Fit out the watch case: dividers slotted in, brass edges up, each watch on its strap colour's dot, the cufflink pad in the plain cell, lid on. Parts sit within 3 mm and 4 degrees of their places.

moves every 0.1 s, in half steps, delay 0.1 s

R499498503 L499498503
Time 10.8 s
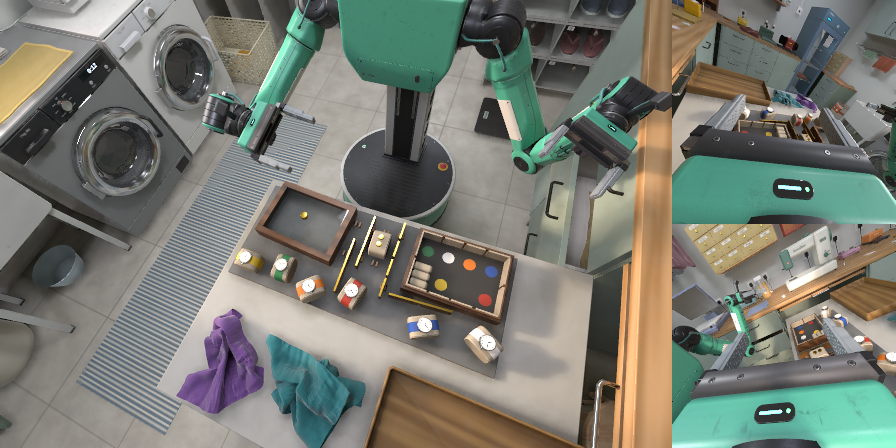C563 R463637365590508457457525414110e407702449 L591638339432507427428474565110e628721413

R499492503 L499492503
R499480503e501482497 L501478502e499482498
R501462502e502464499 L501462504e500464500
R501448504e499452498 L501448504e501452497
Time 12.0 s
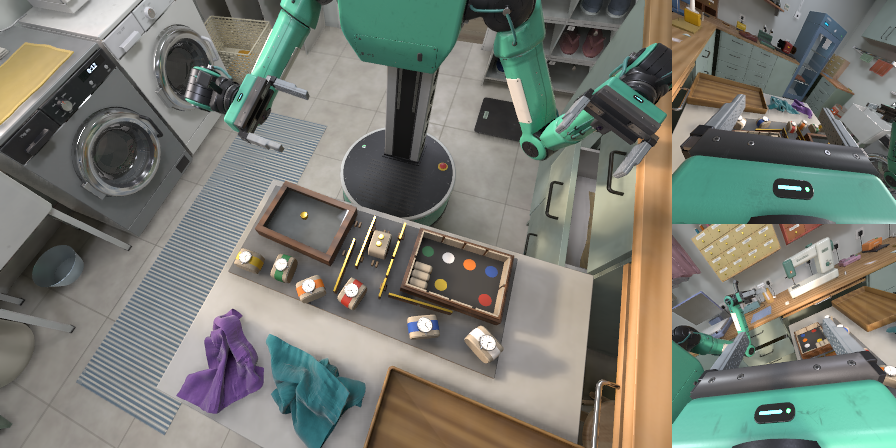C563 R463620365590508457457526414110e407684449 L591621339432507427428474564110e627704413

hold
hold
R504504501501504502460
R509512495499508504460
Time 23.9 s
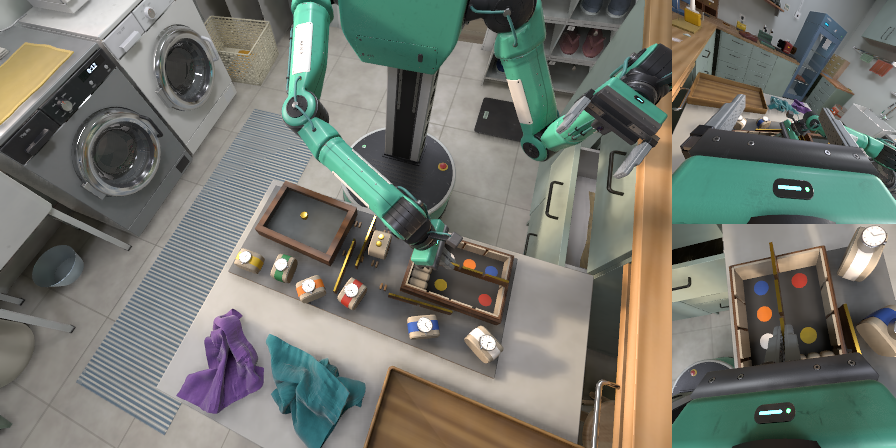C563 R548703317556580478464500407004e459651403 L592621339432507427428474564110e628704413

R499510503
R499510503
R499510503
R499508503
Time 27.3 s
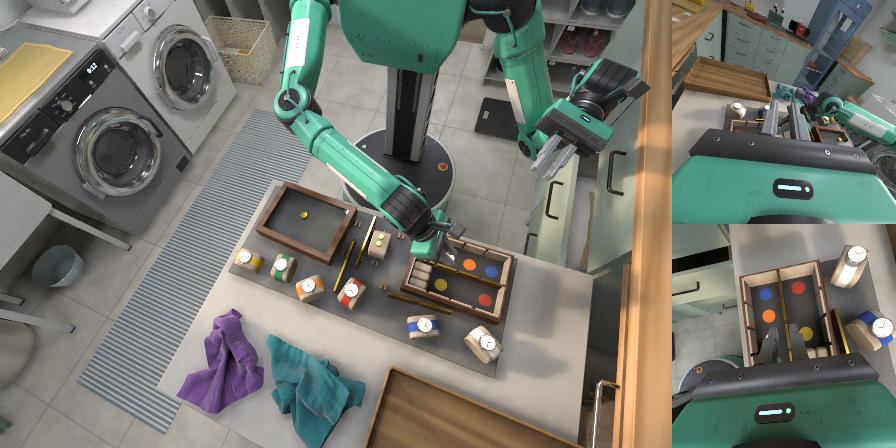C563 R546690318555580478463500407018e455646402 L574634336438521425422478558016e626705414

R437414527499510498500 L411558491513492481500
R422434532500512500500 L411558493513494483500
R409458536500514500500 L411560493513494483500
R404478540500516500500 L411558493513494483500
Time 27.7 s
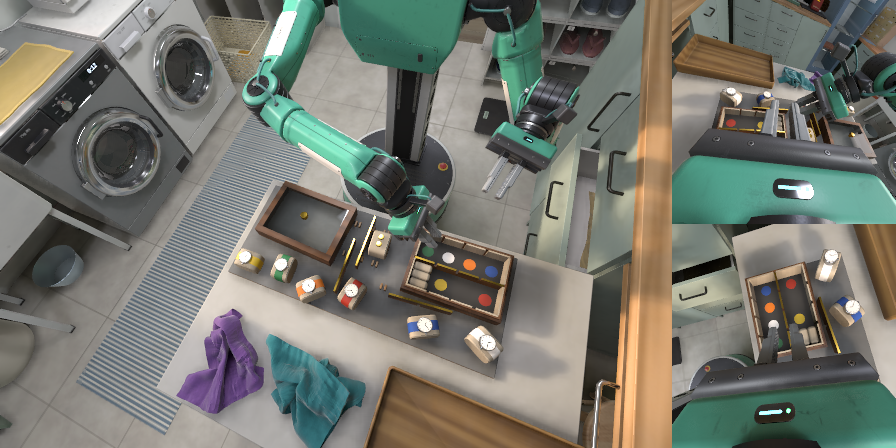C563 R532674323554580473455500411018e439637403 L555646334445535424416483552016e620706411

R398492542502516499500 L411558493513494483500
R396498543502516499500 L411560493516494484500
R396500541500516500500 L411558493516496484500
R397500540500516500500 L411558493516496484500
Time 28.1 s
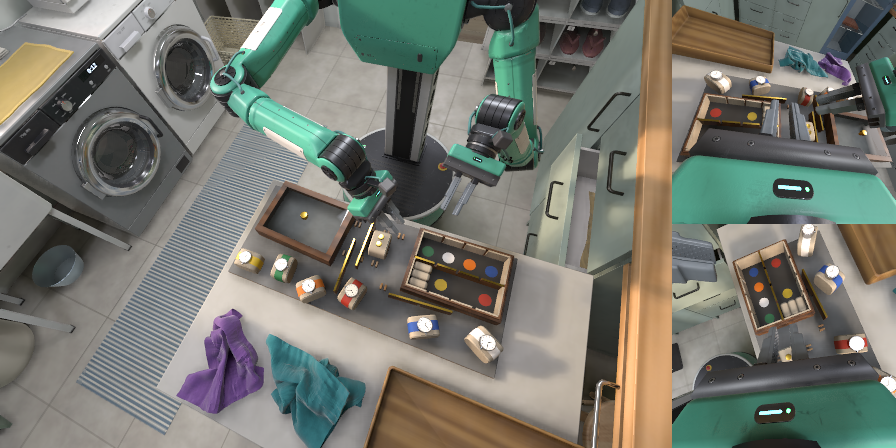C563 R511672331550580467445500417018e418636412 L537659332454549426412488547016e610707404

R397500540500516500500 L411556493514496485500e474476447
R398500542500516500500 L411556493515494487500e512446422
R398498542501516502500 L418558493516494486500e514432413
R400498541503516501500 L418558493516496486500e484442425
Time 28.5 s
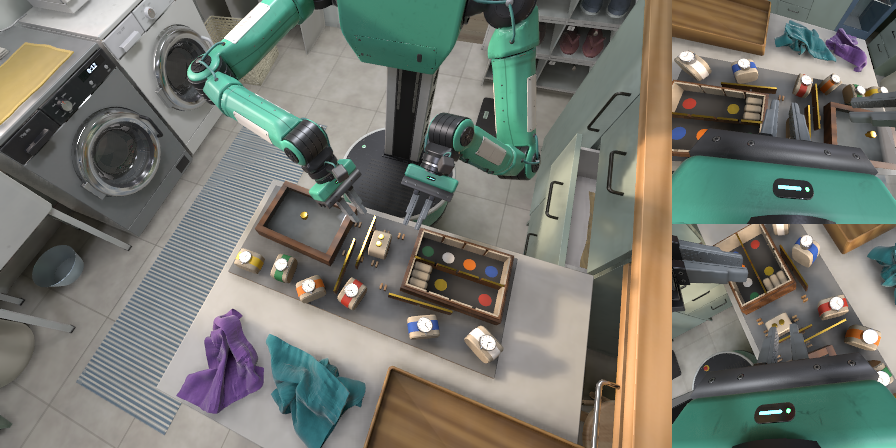C563 R490672339546580461435500424018e401636425 L518671330463561431410492542016e604702393

R397500540502516499500 L416558494516496486500e455458441
R397500540500516500500 L414558495517496488500e438468453
R397500540500516500500 L412558495517496488500e438462451
R404500540500516500500 L416558494517498488500e445450447
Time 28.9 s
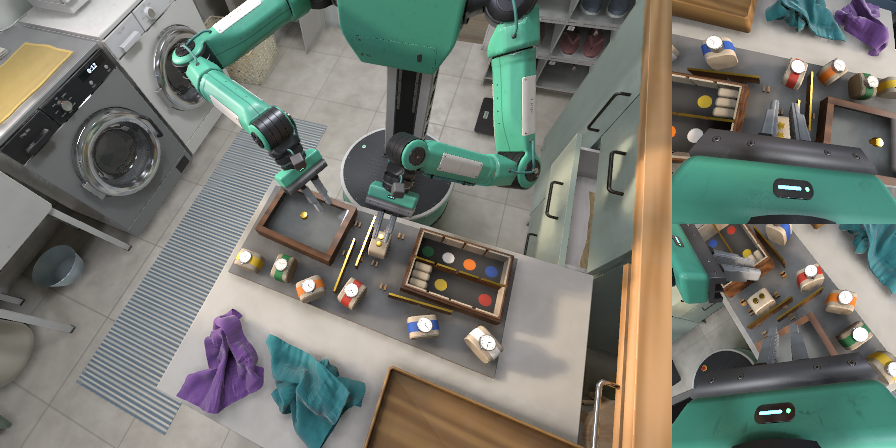C563 R468673348541580456427500432018e387635441 L500684328471573438408496538016e596692380

R415502534500514500500 L424556493516498491500e448446450
R432504529500512500500 L435552494515498493500e453452461
R450508521501508502500 L449544498511498494500e460460469
R467508515501506502500 L461534498507498496500e470468478
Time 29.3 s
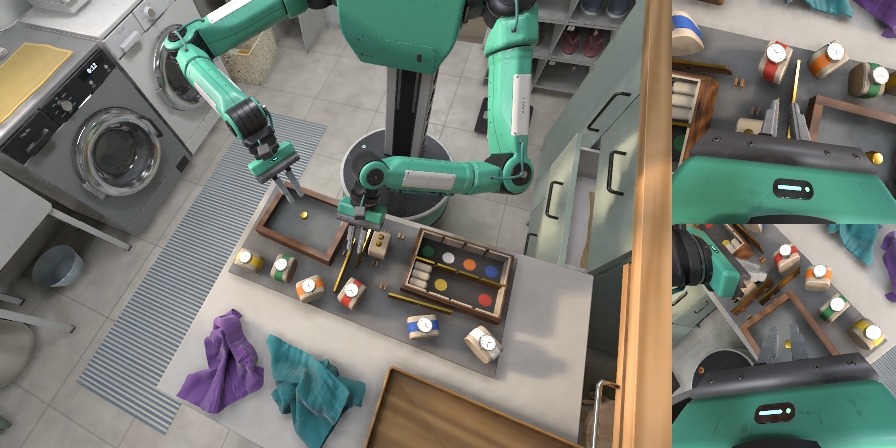C563 R451674354537580452420500440018e378635455 L485696326478581445407499536016e585682371

R485504507 L479524499506500498500e482478485
R497500503 L492514501e494484489
L500508500
hold
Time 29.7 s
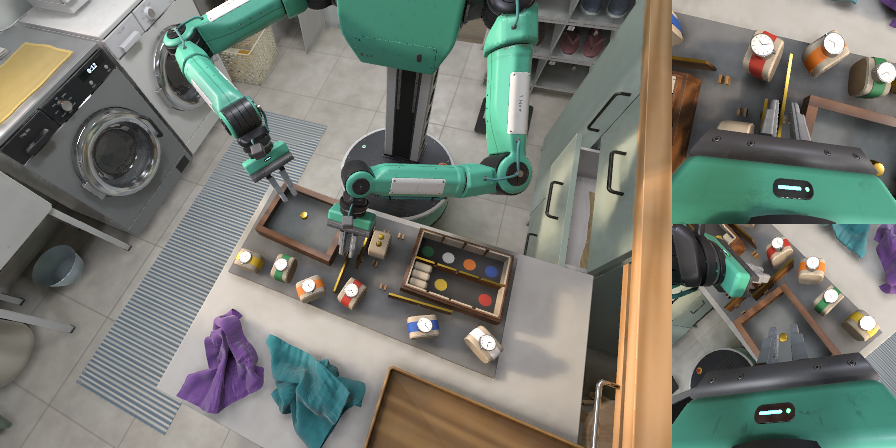C563 R448675355535580452419500441018e377635459 L481701326480583448407500536016e581677367

hold
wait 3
R506498500 L503496503
hold
hold
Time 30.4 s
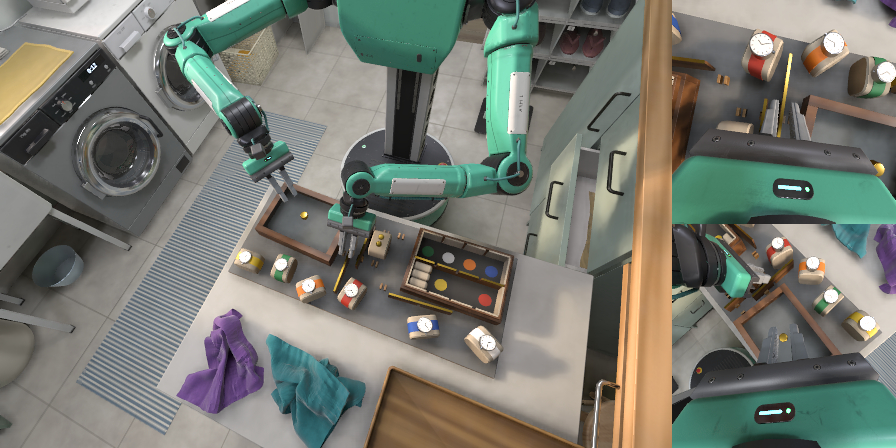C563 R448675355535580452419500441018e377635459 L480701326480583448407500536016e581677367

hold
L503506501e501496497
L503516503e506492494
L503526503501500502500e508488493
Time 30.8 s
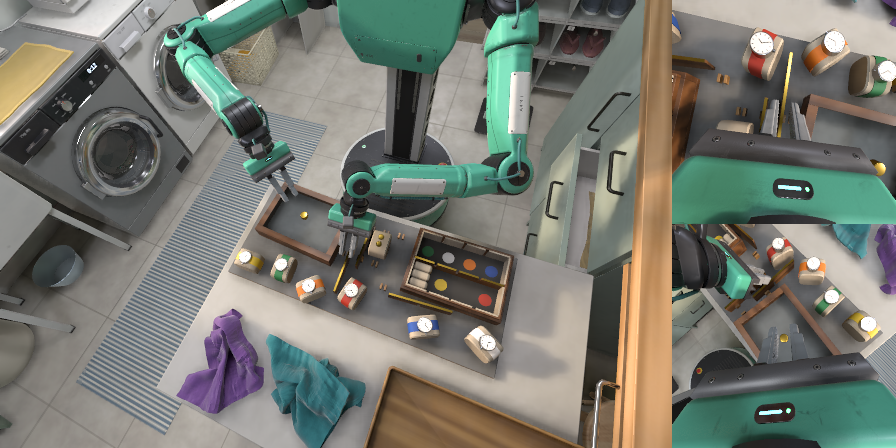C563 R448675355535580452419500441018e377635459 L481702326480583448407500536016e582677367

L503534501e506496498
L503534501
L503532501
L503522501
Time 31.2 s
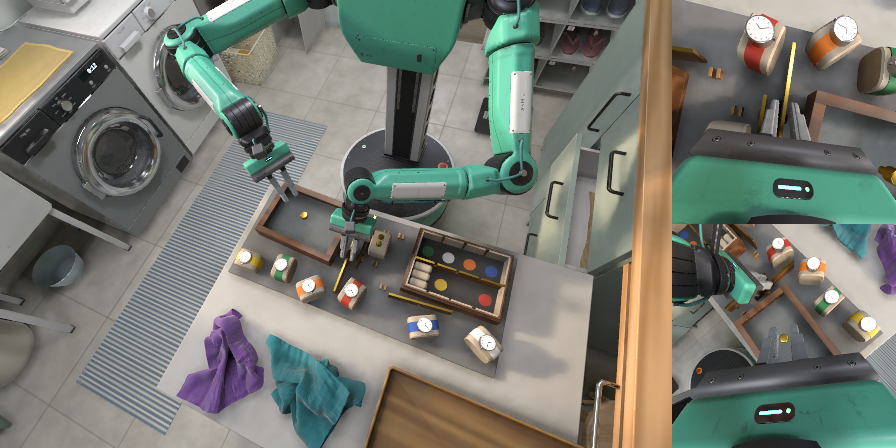C563 R449675355535580452419500441018e377635459 L481709327479583448407499536016e584676366

L501514502
hold
hold
L503498501500500500484
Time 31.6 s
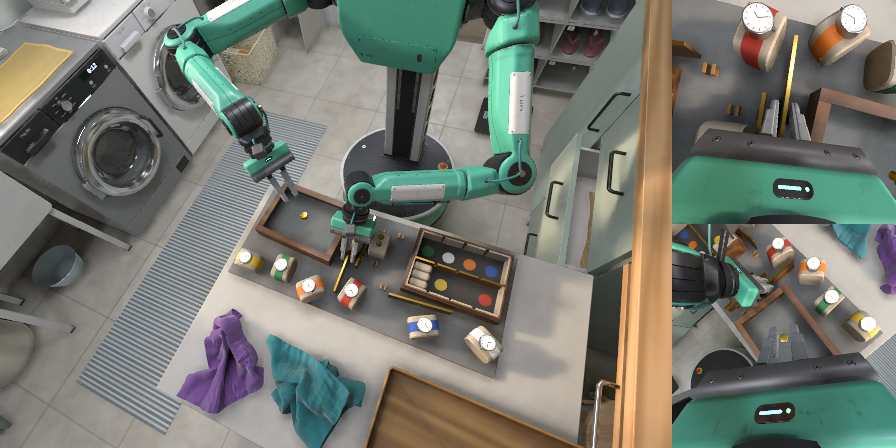C563 R449675355535580452419500441018e377635459 L481712327479583448407499536016e584677367

hold
L503498501
hold
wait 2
L501488502
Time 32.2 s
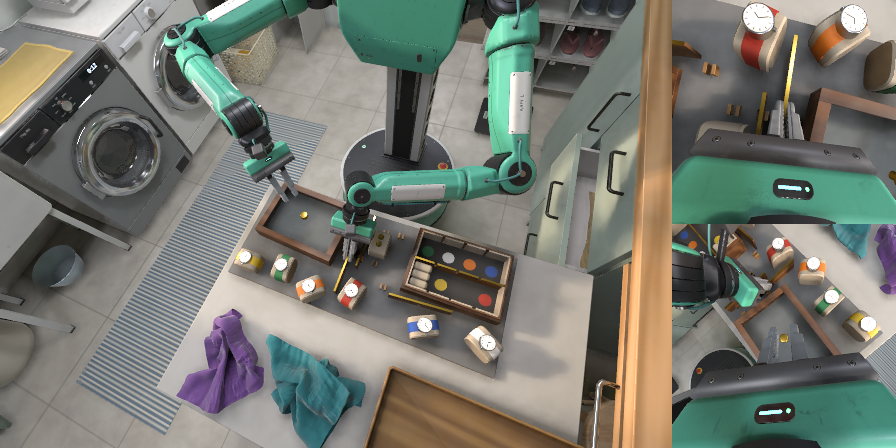C563 R448675355535580452419500441018e377635459 L481712327479583448407499536004e584677367

L501478502
L500458500
L504442501
L521424499
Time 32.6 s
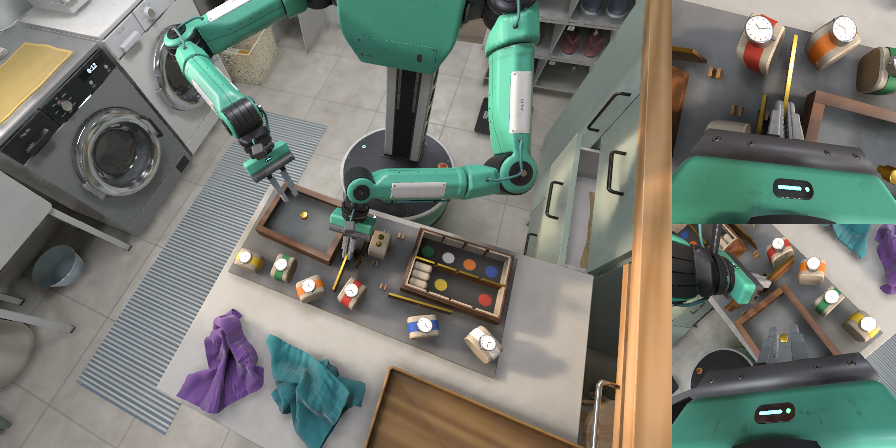C563 R449675355535580452419500441018e377635459 L481706327479583448407499536004e583676366

L540422500
L569436498
L592462497
L604482497
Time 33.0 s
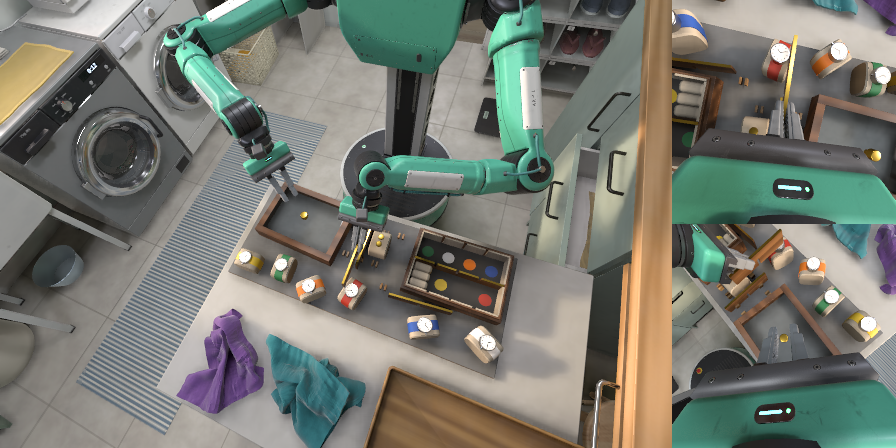C563 R448675355535580452419500441018e377635459 L491693326479583448407499536004e590670363

L608490496500502500500
L608496496
L606498497
L607502498
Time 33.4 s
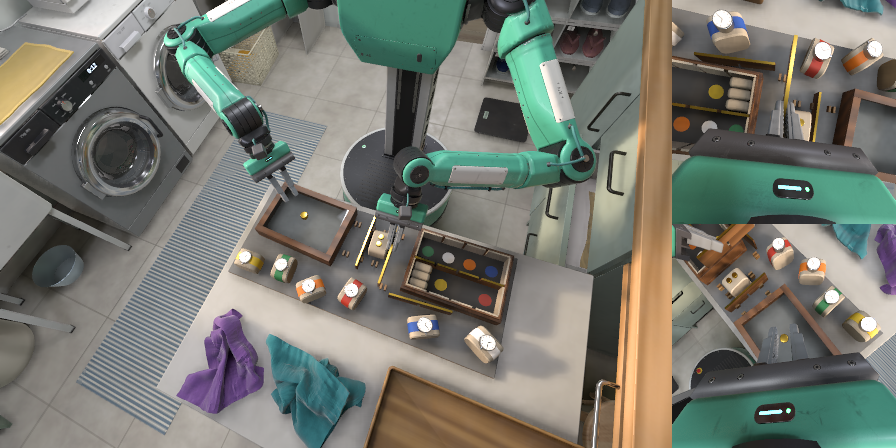C563 R449675355535580452419500441018e377635459 L513691325479583448407499537004e611668366

L604504497
L598512497
L583520498500502500500
L561528499
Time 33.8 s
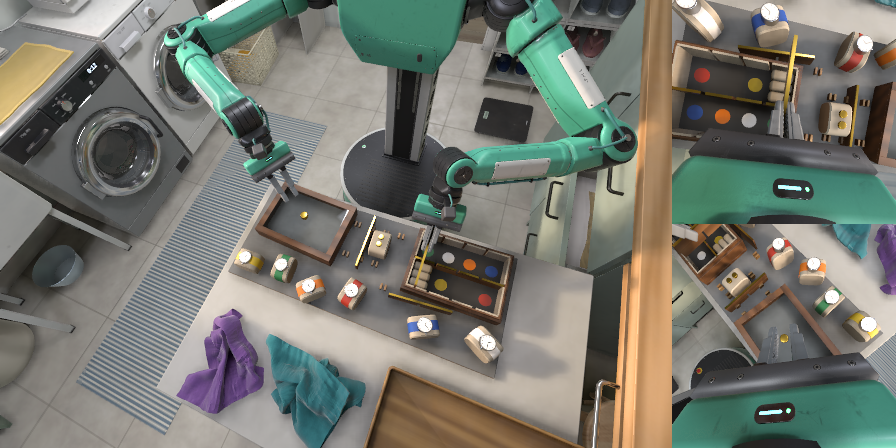C563 R449675355535580452419500441018e377635459 L533693325478583448407499537004e632664374

L540530499
L520526502
L507518502
hold
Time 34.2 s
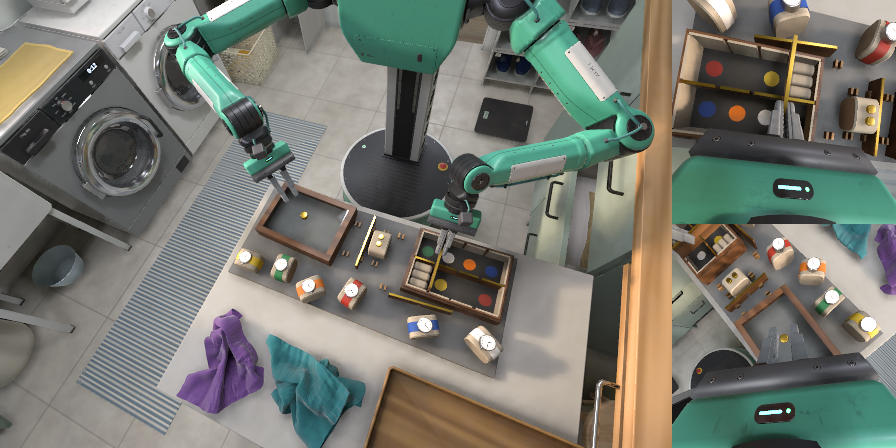C563 R449675355535580452419500441018e377635459 L541699324478583449407499538004e641662380

L498500501
hold
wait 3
L499498503
hold
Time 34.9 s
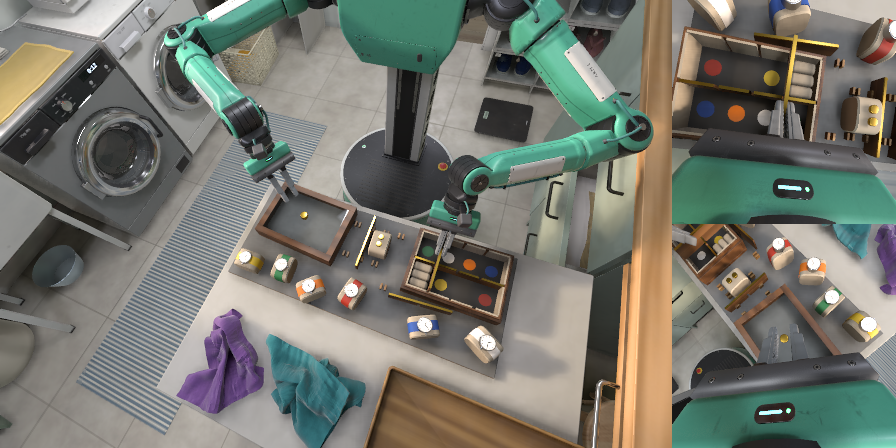C563 R449675355535580452419500441018e377635459 L541700324478583448407499538004e641663380

L499498503
hold
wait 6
L501502504499500498500
L501506504
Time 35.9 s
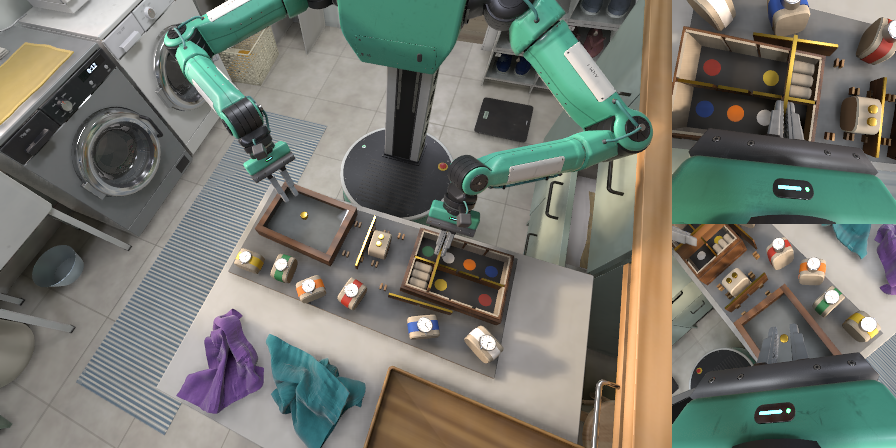C563 R449675355535580452419500441018e377635459 L540700324478583448407499538004e641663380

L501508504
L501510502
L501510502
L501512502
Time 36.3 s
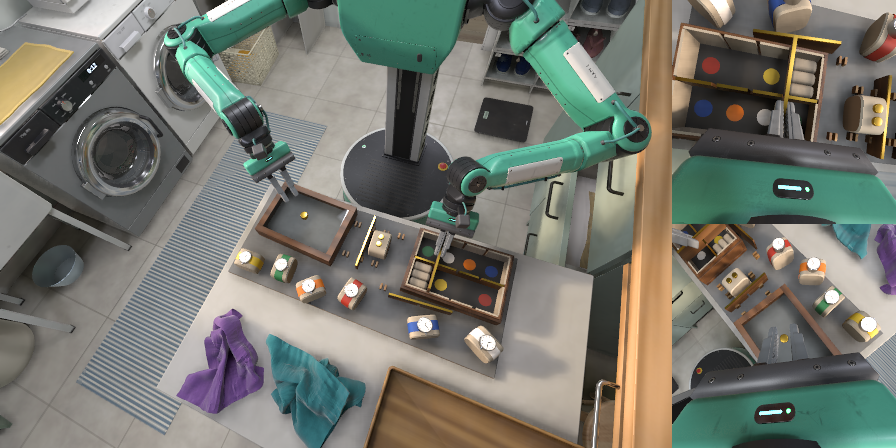C563 R449675355535580452419500441018e377635459 L541702324479583448407500538004e641664380

L501510502
L501510502
L501510502
L501510502
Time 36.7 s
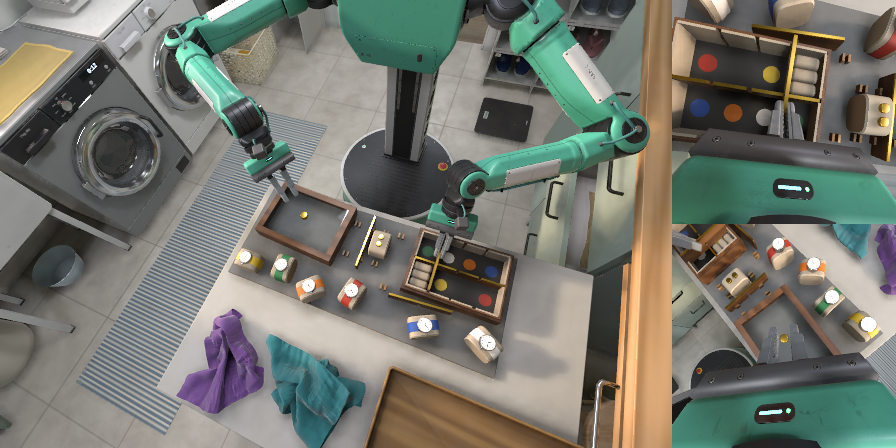C563 R449675355535580452419500441018e377635459 L541705324479583448407500538004e641665381

L501510502e497498497
L501510502
L501508502500500500500
L501510502
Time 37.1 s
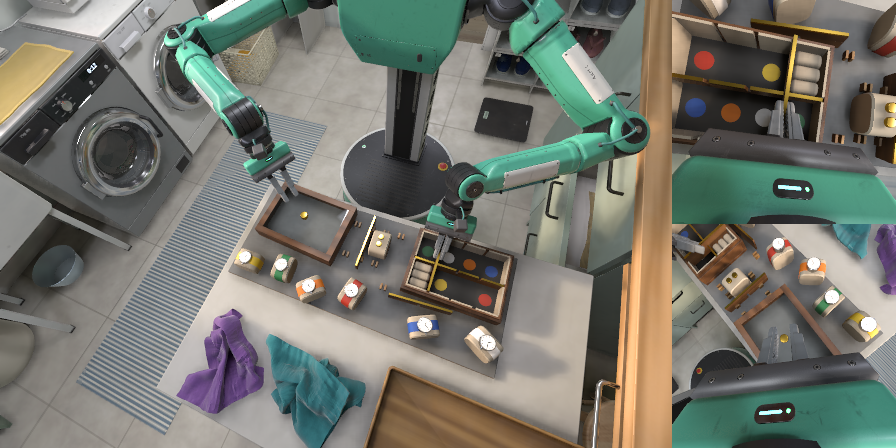C563 R449675355535580452419500441018e377635459 L541707324479583448407500538004e641665381

L501510502
L501510502
L501510502
L501510502
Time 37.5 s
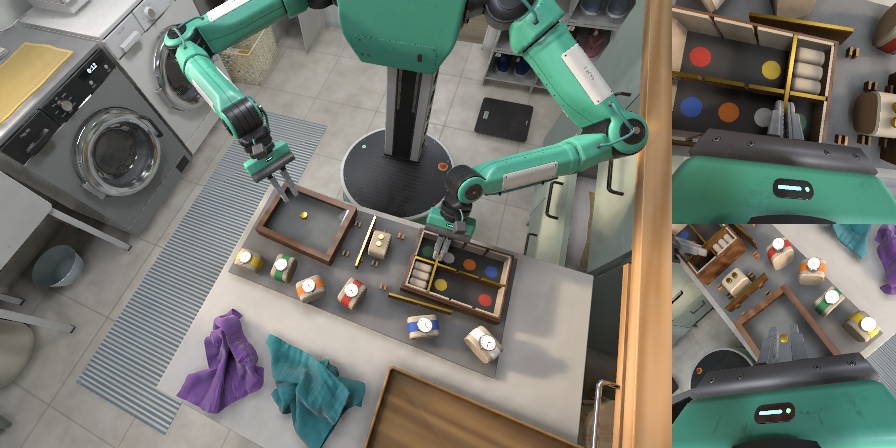C563 R449675355535580452419500441018e377635459 L541709325479583449407500538004e641665381

L501510502502500499500
L501512502
L501514502
L501498502500500500500
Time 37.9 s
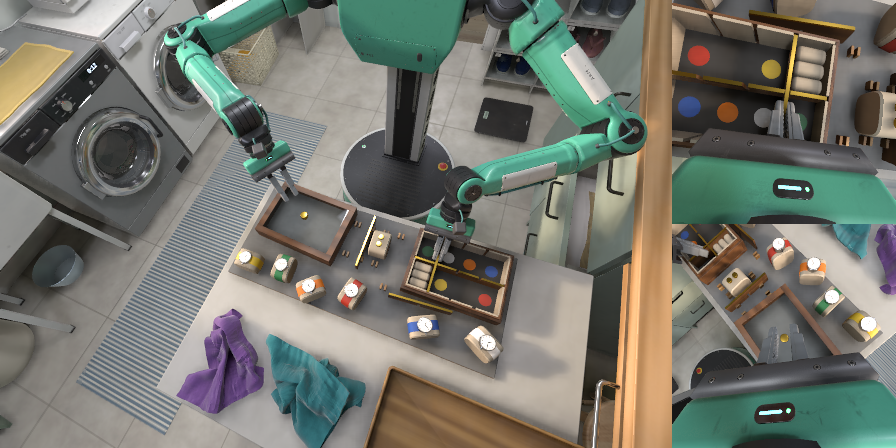C563 R449675355535580452419500441018e377635459 L541710324479583448407500538004e641666381

hold
hold
hold
hold
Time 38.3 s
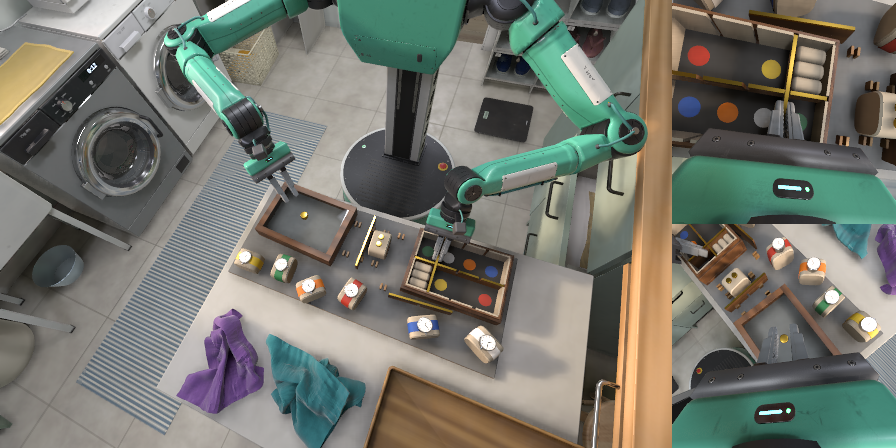C563 R449675355535580452419500441018e377635459 L541710324479583449407500538004e641666381

hold
L501500502502500499514
hold
hold
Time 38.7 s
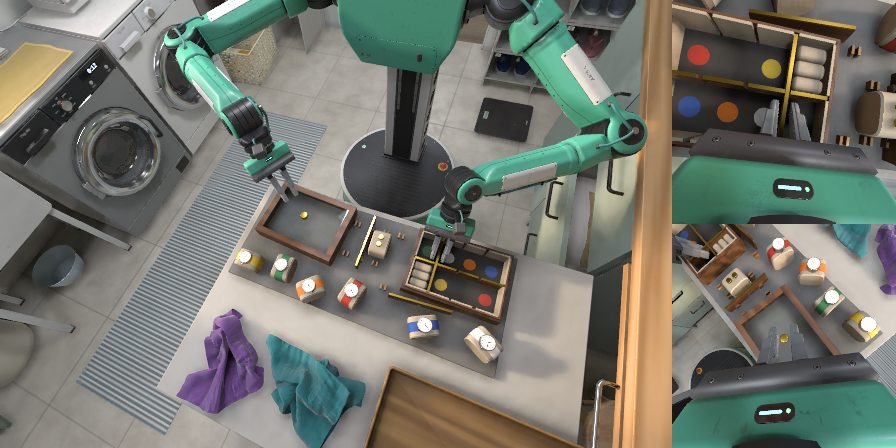C563 R449675355535580452419500441018e377635459 L541710324479584449407499537018e641666381

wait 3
L499486503
L499470503
L497450503
L488440508500500500491
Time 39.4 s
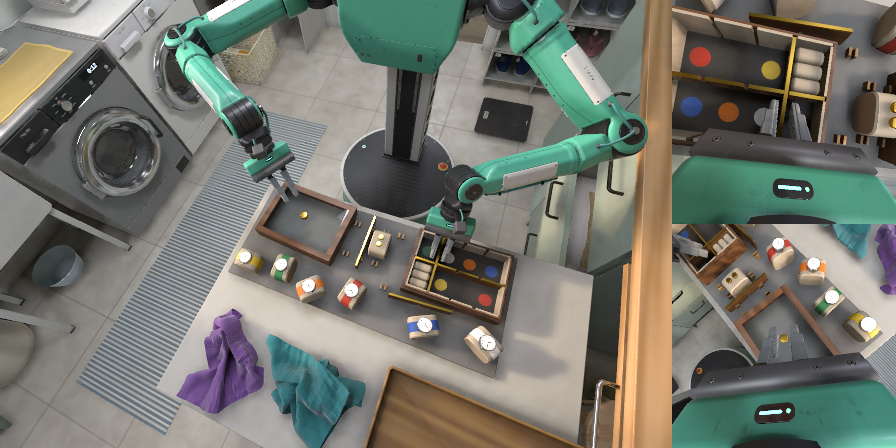C563 R449675355535580452419500441018e377635459 L540708325479584449407499538018e641665381

L454448521
L421466536
L403486545
L399494546501500497500e400532464
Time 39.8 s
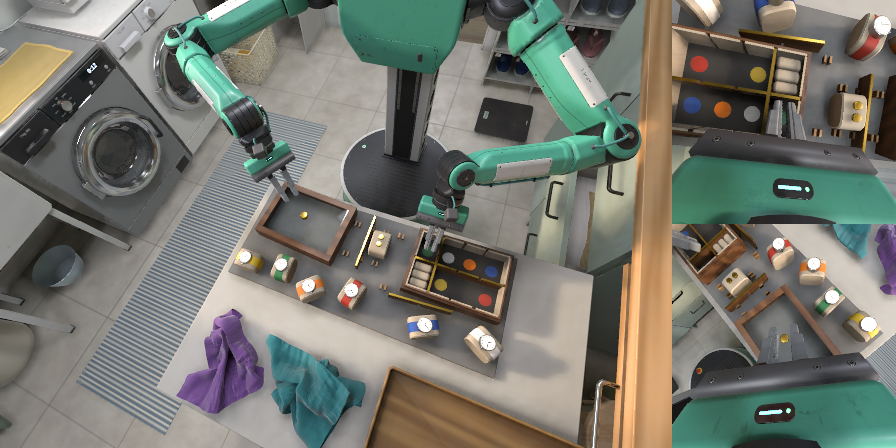C563 R449675355535580452419500441018e377635459 L532698329479584449407499538007e633666376

L400498548e396530467
L401498545e396528473
L408502545e401526482
L416500540501498502500
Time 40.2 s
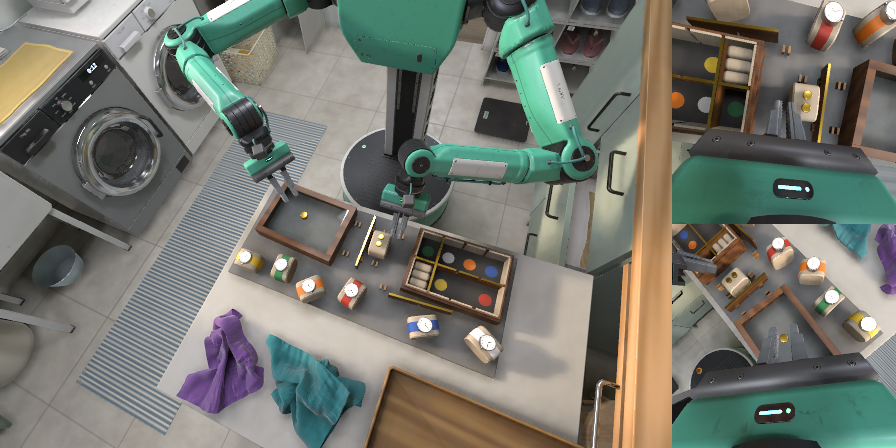C563 R449675355535580452419500441018e377635459 L511698338480584450407500538007e613673369

L437508531
L453516524502500499500
L477518512
L491514505
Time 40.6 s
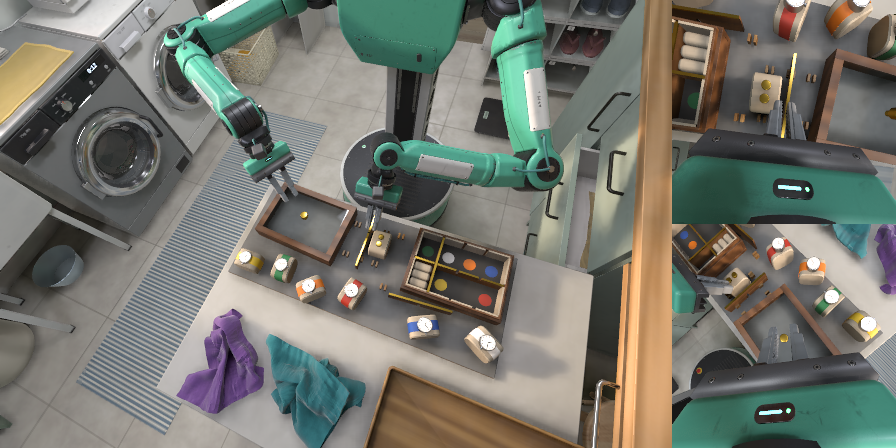C563 R448675355535580452419500441018e377635459 L497700344480585450407500537007e598677368

hold
hold
hold
L501498502
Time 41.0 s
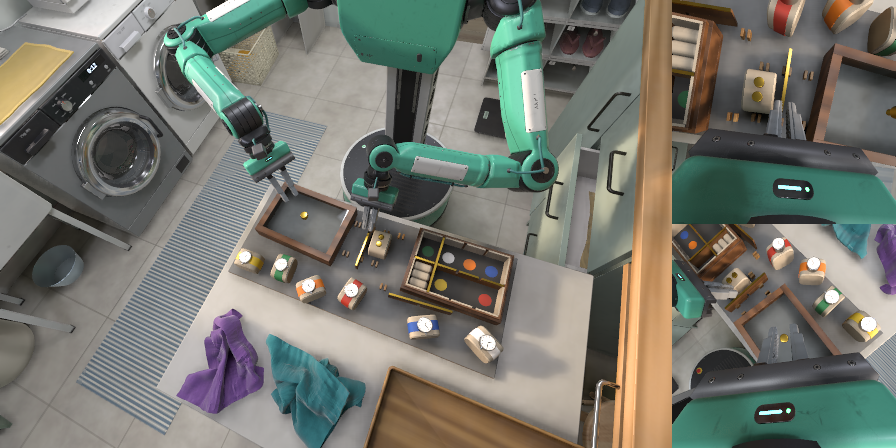C563 R449675355535580452419500441018e377635459 L495702345480585451407500537007e596678368

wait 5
L503500501
L504500501
hold
hold
hold
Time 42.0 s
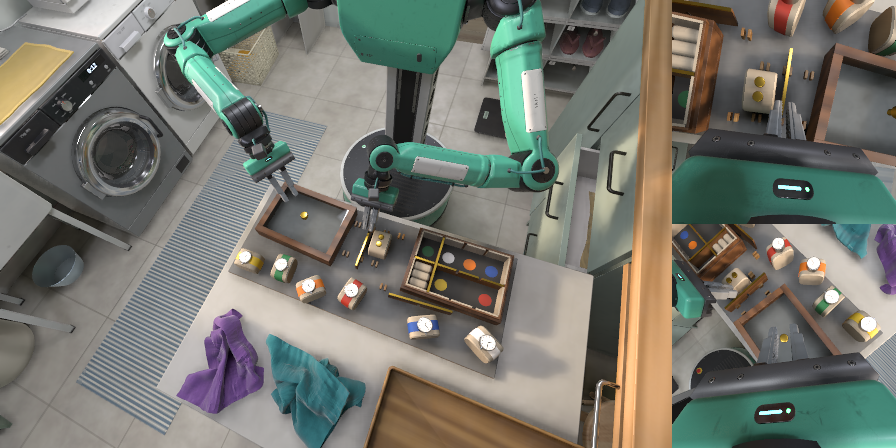C563 R449675355535580452419500441018e377635459 L496702345480585451407500537007e597678369

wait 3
L501500502
L503506501
L503510501
L503510501499502503500
L501508502
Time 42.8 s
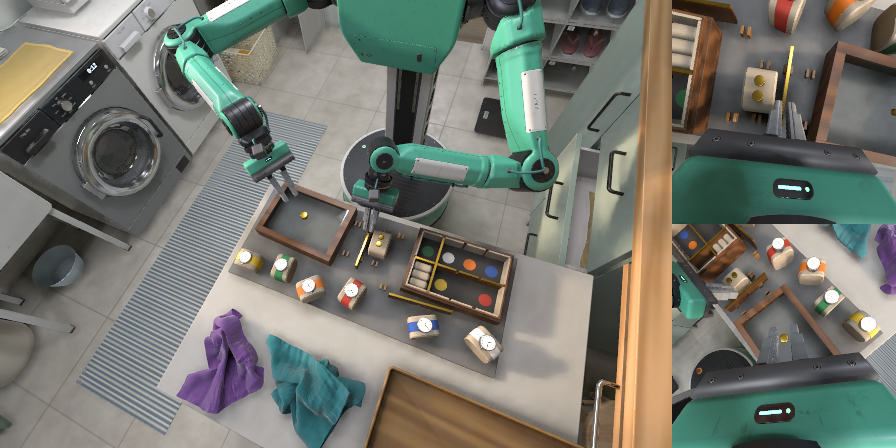C563 R449675355535580452419500441018e377635459 L496704345480585451407500537007e597678369

L503510501
L500510500
L500510500
L501510502
